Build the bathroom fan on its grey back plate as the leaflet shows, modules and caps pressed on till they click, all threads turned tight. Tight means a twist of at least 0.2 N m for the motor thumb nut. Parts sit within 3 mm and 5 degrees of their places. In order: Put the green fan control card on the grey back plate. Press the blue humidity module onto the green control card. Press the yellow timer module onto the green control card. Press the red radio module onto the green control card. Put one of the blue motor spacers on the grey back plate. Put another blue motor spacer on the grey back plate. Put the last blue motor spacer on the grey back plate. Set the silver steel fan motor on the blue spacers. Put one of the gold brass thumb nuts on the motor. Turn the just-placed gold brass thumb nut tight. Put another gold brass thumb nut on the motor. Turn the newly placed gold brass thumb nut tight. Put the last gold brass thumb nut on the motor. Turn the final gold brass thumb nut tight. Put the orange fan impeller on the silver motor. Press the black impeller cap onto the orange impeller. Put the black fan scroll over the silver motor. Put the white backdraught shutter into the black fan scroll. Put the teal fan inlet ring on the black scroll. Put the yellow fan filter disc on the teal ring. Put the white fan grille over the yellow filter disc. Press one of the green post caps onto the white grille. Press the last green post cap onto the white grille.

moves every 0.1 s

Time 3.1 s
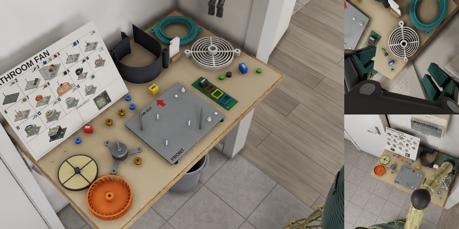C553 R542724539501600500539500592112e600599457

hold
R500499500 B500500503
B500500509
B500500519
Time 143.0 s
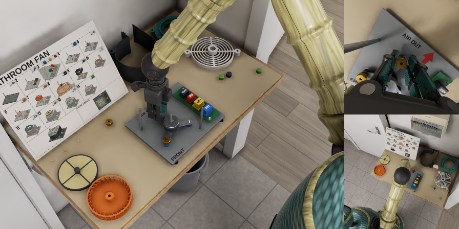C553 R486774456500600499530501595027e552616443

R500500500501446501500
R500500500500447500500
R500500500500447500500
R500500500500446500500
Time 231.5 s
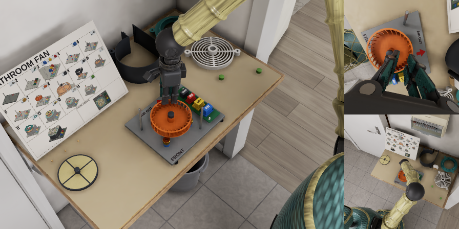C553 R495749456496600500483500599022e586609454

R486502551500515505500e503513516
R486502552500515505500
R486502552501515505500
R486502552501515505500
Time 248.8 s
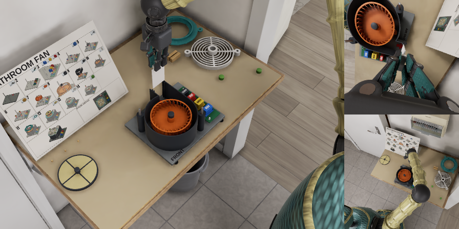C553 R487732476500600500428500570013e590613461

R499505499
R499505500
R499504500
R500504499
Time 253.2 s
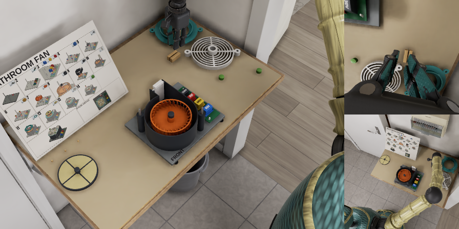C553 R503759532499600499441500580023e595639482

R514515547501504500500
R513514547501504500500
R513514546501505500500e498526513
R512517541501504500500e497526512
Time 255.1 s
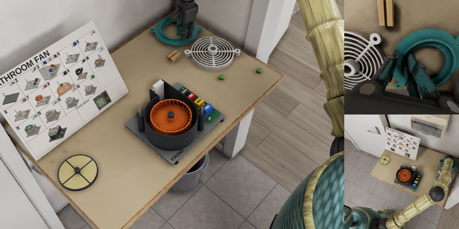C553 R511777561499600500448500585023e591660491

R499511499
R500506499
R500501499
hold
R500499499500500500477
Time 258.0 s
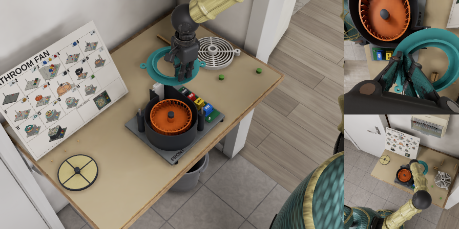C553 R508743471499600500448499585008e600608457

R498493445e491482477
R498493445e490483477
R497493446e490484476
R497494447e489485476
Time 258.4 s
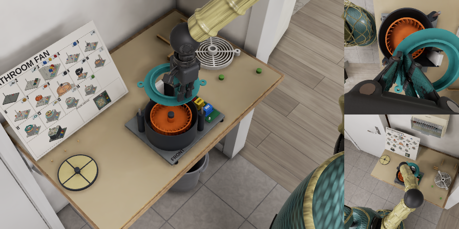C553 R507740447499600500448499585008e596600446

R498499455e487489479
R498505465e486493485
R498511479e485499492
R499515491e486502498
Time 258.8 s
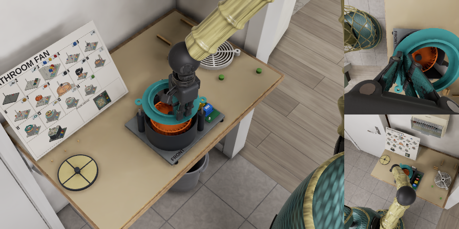C553 R507742432500600500448500585008e589596438

R500510496e491503501
R500503499e497501500
Re500500499
hold
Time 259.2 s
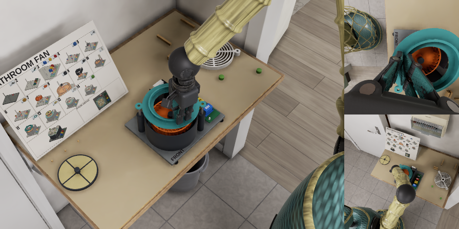C553 R507745431499600500448500585008e587597439

hold
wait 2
R500500500
hold
hold
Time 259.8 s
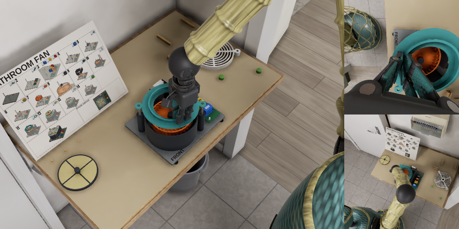C553 R507745431499600500448500585008e587597439

R500500500501500500500
hold
R500500499
R500503499500501500500
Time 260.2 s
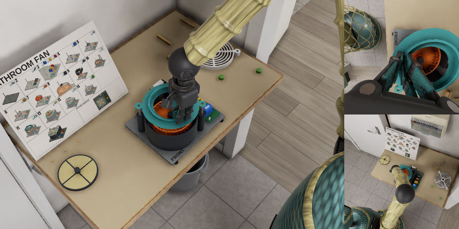C553 R507745431500600500448499585008e586597438

R500505499
R500505499
R500505499501501500500
R500505499
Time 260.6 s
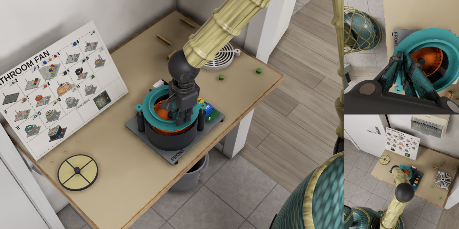C553 R507747431500600500449499586008e584597437

R499504500
R500504500
R500505500
R500505500
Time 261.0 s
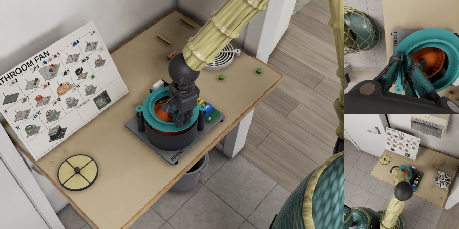C553 R507750431500600501449499586008e581597437

R499504500
R500504500
R500504500
R500505499
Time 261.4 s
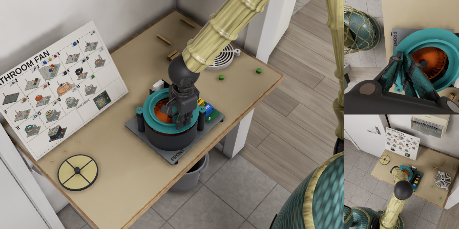C553 R507752431500600501449499586008e579598437

R500505499
R500504499
R500504500
R500504500
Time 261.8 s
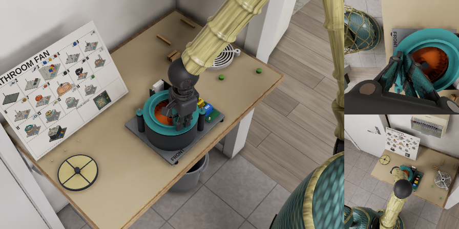C553 R507754431500600501449499586008e577599437

R499504500
R500504499
R500505500
R500504500
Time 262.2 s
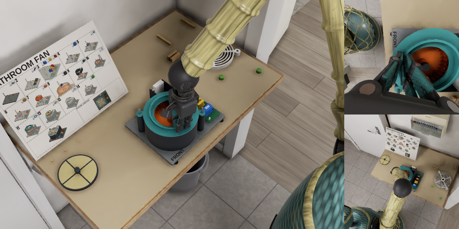C553 R507756431500600501449499586008e575599437

hold
hold
R500500500500500500511
hold
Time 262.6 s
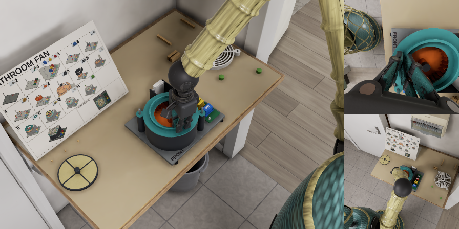C553 R507756431499600500449500586014e576600437

R500499500
R500497499e502499501
R500491499e508497501
R499484499e514495500
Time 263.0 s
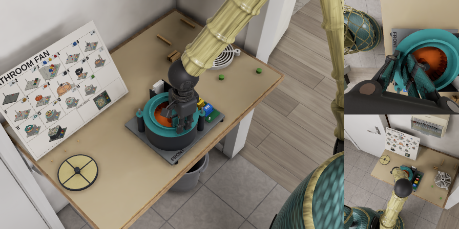C553 R507755431500600500449499586019e577599438

R494478497e514495499
R486477495500501500511e508496497
R473485491500502500500e491500494
R461494487500503500500e474505492
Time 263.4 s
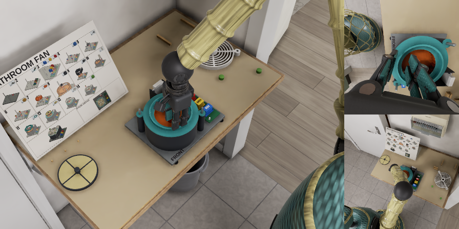C553 R500746428499600500451499587030e579598436

R453500485500504500500e464508491
R450502484500504500500
R452507484500504500500
R452512485500504501500
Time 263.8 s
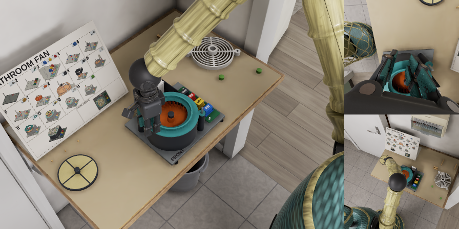C553 R479747422500600501456499590030e562602431

R452516485500504501500
R453518485500504501500
R453518485499504501500
R453517485499504501500
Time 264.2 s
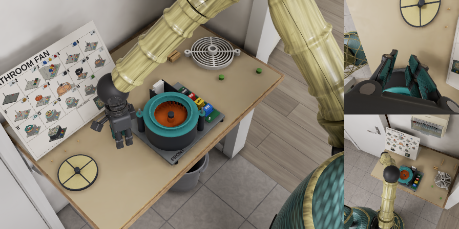C553 R458755415500600500462500592030e542611426

R453517486500503501500
R453518485500503501500
R453518485500504501500
R454518486500504501500e466530487
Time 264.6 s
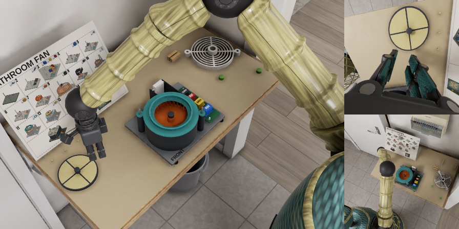C553 R437762409500600500467500594030e526624420

R459519487500503501500e469530489
R466521490501503501500e473529489
R478520494e481523493
R490517497500501501500e488515496
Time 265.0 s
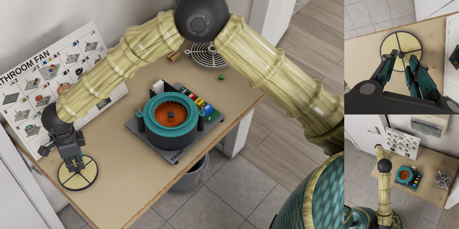C553 R422771404500600500471500596030e514636415

R497510500
R500503501
hold
hold
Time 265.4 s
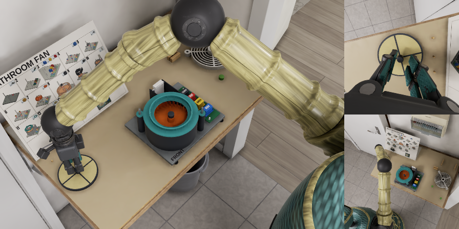C553 R421774404500600500471500596030e513638415

R501504499
R502509499
R502512498
R501512499
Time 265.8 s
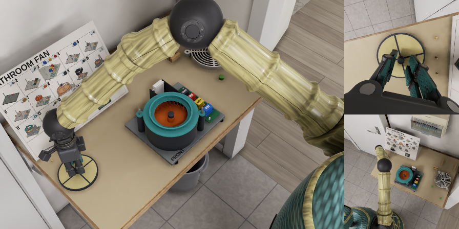C553 R422777404499600500471500596030e512639415

R501511499
R500510500
R500506500
hold
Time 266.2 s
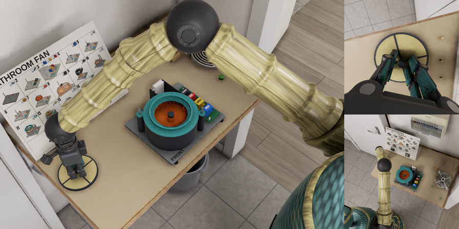C553 R422781403499600500471500596030e510642415

hold
R500500500500500500470
hold
hold
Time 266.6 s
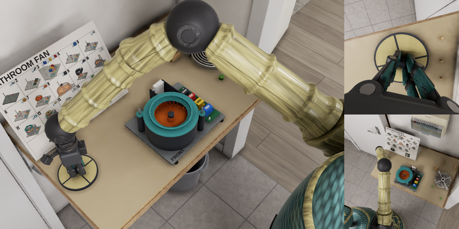C553 R422781404499600500471500596014e510642415

hold
R501495500
R502488500
R507479503
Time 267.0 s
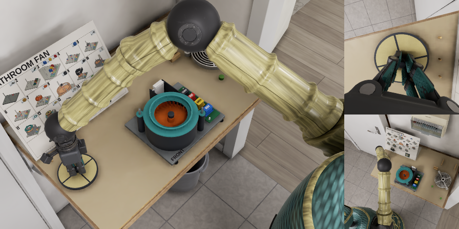C553 R422779404499600500471500596013e511640415

R515470508
R524466513
R533467518
R537469520e535468517
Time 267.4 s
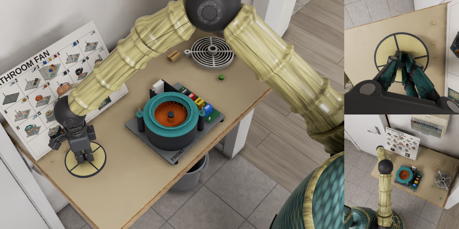C553 R432766409499600500471500596013e522627418

R538469521e537470518
R539469521e538471516
R539469521e540472514
R539469521e541474514
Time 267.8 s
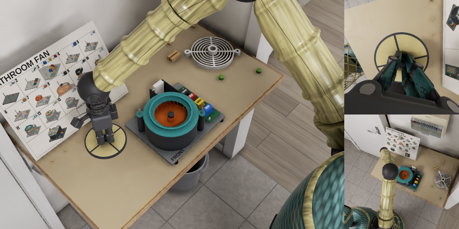C553 R449752418499600500471500596013e539614425

R539470521e542476513
R540474522e542479513
R542481524e542483514
R545489525500501499500e541486515
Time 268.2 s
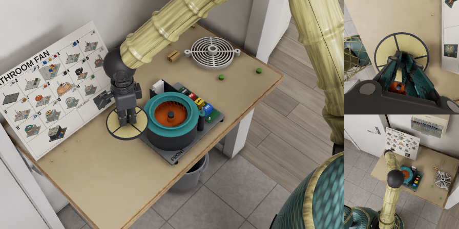C553 R467741428499600500471500596013e559604431

R547496526e539489515
R547500526e537491514
R546501525e537493514
R541506523e530496512
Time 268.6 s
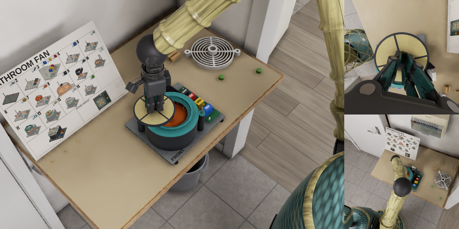C553 R488740439499600500472500596013e576600438

R533514519e518500510
R522519513e505503508
R511520506e495505505
R504514502e492504502
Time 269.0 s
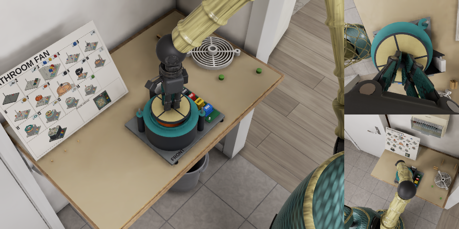C553 R498748445499600500472500596013e580601442

R501506499e495502500
Re498500499
hold
hold
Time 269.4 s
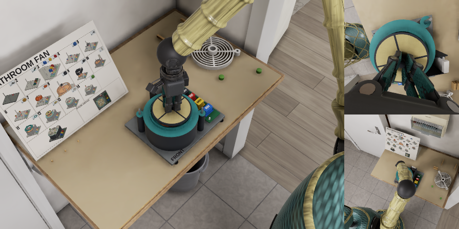C553 R499749445499600500472500596013e579601442

R499501500
R499503500501501500500
R499505500
R499505500
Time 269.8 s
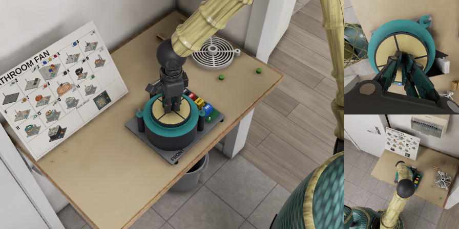C553 R498751445500600501473499596013e577601441

R499504500
R500503500
R500503500
R500504499
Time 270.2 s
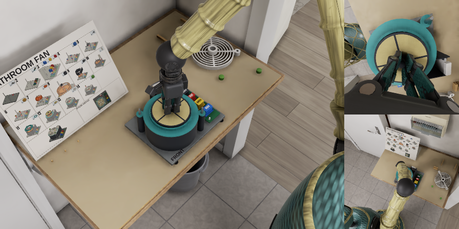C553 R498752445500600501473499596013e576602441

R500504499
R500504500
R500504500
hold
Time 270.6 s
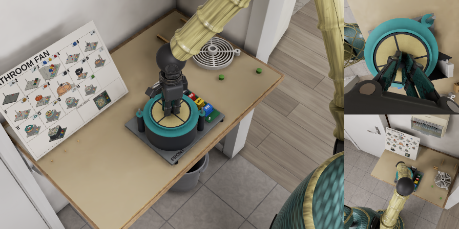C553 R498754445500600501473499596013e574603441

R500501500
hold
hold
R500500500500500500511
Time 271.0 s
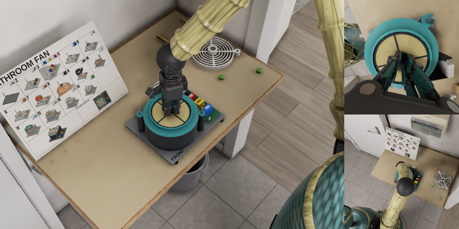C553 R498754445500600500473500596013e574603442

hold
R500499499
R500497499
R500490499
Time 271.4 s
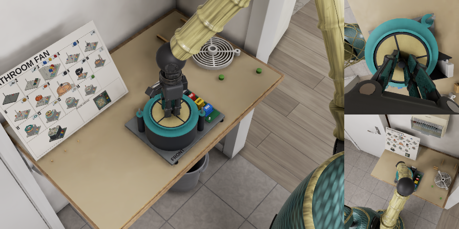C553 R498753445500600500473500596024e575603442

R501483501
R503477505
R505475512500500500530e525495504
R511483525e527500513
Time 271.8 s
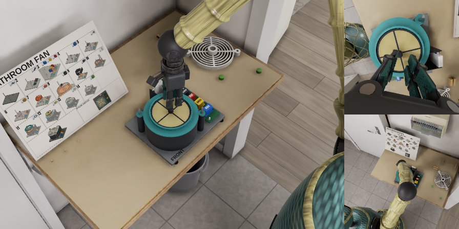C553 R500744449499600500473499596034e583600442

R517494538e526506519
R519504546e523511523
R520510548e521514524
R521512548e519515524
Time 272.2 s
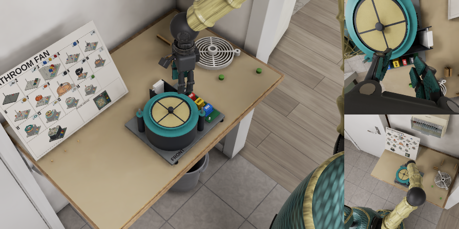C553 R509746469499600500473500596054e594604452

R521513548e518516523
R521514547e517517522
R521514548e517517521
R521514548e516518521
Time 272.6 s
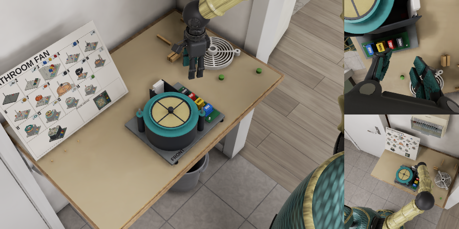C553 R518752491499600499473500596054e603612462

R521514547e516519520
R521514547e515520519
R520514547e515521519
R520514547
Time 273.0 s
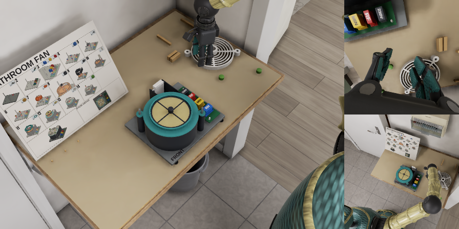C553 R527758512499600500473500596054e611622472

R521514548
R520513548
R520513546
R519516542e511525517
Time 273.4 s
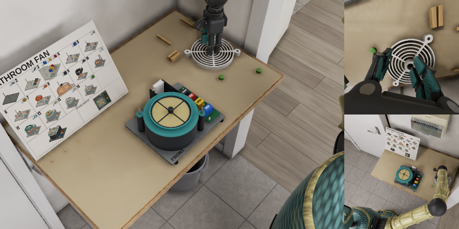C553 R537765533500600500473500596054e616632479

R515517535
R510518522
R504516510
R500509502
